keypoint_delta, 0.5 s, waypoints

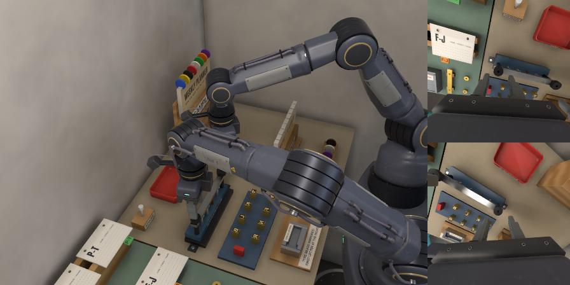R -1 807 861, 1 100 0, -24 0 97, 42. L -71 823 696, 1 100 0, 22 0 98, 42. Base. Camera 962, -2 66 75, 100 3 0

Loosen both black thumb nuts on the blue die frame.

R498528496480501499516500502 L499512499518500492479500508 B500500500
